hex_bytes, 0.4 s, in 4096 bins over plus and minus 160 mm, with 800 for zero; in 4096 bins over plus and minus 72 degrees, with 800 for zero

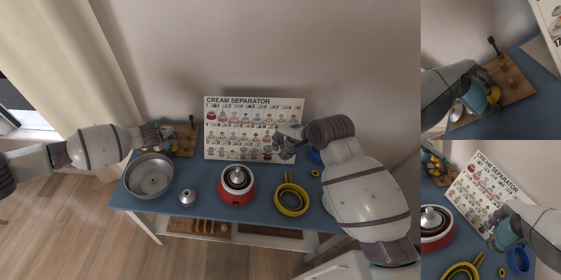R 237 624 460, 0 100 0, -24 1 97, 26, tips 21 35 153, 34 82 154, 9 81 154. L -239 781 627, 0 100 2, -7 2 -100, 52, tips 21 -21 153, 34 -93 154, 9 -93 154. Base. Camera 810, -4 76 65, 100 6 0

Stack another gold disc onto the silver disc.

800800800800800800C6D8008008008008008008008008008007FE7BE8008008009698027F38027F37F48017F17F0805800800800
